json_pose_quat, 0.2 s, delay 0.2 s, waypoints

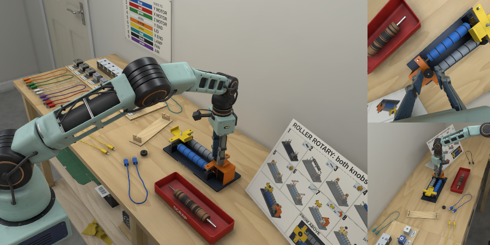R 653 -74 94, 0 0 -100, 40 92 0, 37. Base. Camera -72 -739 888, 54 63 -56, 77 -64 2
{"arm": {"position": [0.653, -0.074, 0.094], "rotation": [0.002, 0.206, 0.979, -0.001], "gripper": 0.037}, "base": [0.000, 0.000, 0.000]}

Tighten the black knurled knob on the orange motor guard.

{"arm": {"gripper": 0.000}}
